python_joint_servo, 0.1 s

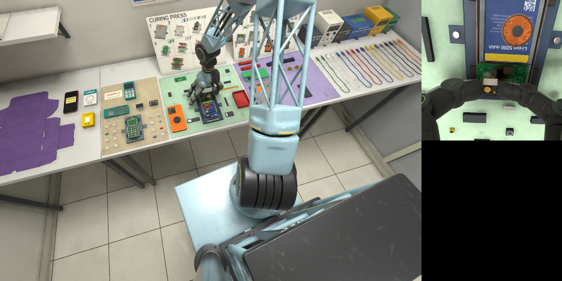R joints 27 41 24 115 -31 31 -65, 644 -85 35, 0 0 -100, 12 99 0, 16, tips 0 -22 159, 30 107 170, 0 17 160, -30 106 171. Torso joints 502. Base. Camera -1 178 831, 42 -18 -89, -39 -92 0
arm.servo_j([0.475, 0.716, 0.412, 2.000, -0.538, 0.537, -1.128])
arm.gripper.move(0.016)
arm.move_thumb(0.000, -0.022, 0.159)
arm.move_index(0.030, 0.107, 0.170)
arm.move_middle(0.000, 0.017, 0.160)
arm.move_ring(-0.030, 0.106, 0.171)
torso.move(0.502)
base.move(0.000, 0.000, 0.000)

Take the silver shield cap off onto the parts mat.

arm.servo_j([0.474, 0.719, 0.411, 1.999, -0.538, 0.537, -1.127])
arm.gripper.move(0.019)
arm.move_thumb(0.000, -0.023, 0.159)
arm.move_index(0.030, 0.119, 0.162)
arm.move_middle(0.000, 0.019, 0.160)
arm.move_ring(-0.030, 0.120, 0.161)
